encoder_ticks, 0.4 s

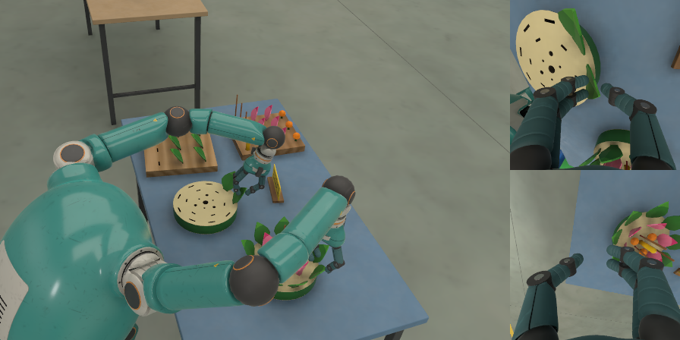R joints 15 132 21 91 129 -91 -71, 458 -401 1027, 0 -1 -100, 0 100 -1, 34, tips 0 -26 146, 12 25 147, -12 25 147. L joints 125 30 -90 51 -70 103 16, 571 60 851, -28 18 -94, 81 -49 -34, 17, tips 0 17 145, 12 -17 147, -12 -17 147. Torso joints 353. Base. Camera -245 -919 2024, 50 57 -65, 79 -61 8
2222,3551,2286,3085,3510,1011,1240,34,0,-26,146,12,25,147,-12,25,147,3475,2386,1023,2633,1250,3224,2235,17,0,17,145,12,-17,147,-12,-17,147,353,0,0,2048

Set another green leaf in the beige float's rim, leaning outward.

2222,3552,2286,3086,3511,1011,1241,33,0,-26,146,12,25,147,-12,25,147,3506,2437,1037,2679,1246,3218,2244,17,0,17,145,12,-17,147,-12,-18,147,353,0,0,2048
